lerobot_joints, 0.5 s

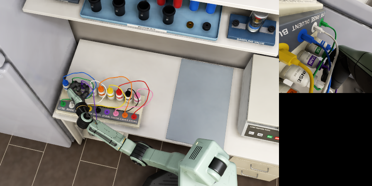R joints -64 37 69 -61 -50 -22, 594 606 902, 93 -28 -23, 29 96 1, 0, tips 21 43 128, 25 68 132, 8 53 78, -14 51 69. Torso joints 499. Base. Camera -177 210 2530, 41 4 -91, 6 -100 -2
{"j1.pos": -64.0, "j2.pos": 37.1, "j3.pos": 69.1, "j4.pos": -61.1, "j5.pos": -50.1, "j6.pos": -22.5, "grip.pos": 0, "thumb_x.pos": 21.0, "thumb_y.pos": 42.8, "thumb_z.pos": 128.4, "index_x.pos": 24.6, "index_y.pos": 68.2, "index_z.pos": 132.3, "middle_x.pos": 8.2, "middle_y.pos": 52.9, "middle_z.pos": 77.9, "ring_x.pos": -13.5, "ring_y.pos": 50.7, "ring_z.pos": 69.3, "t1.pos": 499.3, "forward.pos": 0.0, "left.pos": 0.0, "turn_left.pos": 0.0}

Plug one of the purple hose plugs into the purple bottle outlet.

{"j1.pos": -63.8, "j2.pos": 37.3, "j3.pos": 68.3, "j4.pos": -61.4, "j5.pos": -49.9, "j6.pos": -22.4, "grip.pos": 10, "thumb_x.pos": 22.7, "thumb_y.pos": 34.8, "thumb_z.pos": 128.9, "index_x.pos": 23.2, "index_y.pos": 80.3, "index_z.pos": 129.9, "middle_x.pos": 8.2, "middle_y.pos": 52.1, "middle_z.pos": 88.4, "ring_x.pos": -13.5, "ring_y.pos": 48.5, "ring_z.pos": 78.7, "t1.pos": 499.1, "forward.pos": 0.0, "left.pos": 0.0, "turn_left.pos": 0.0}
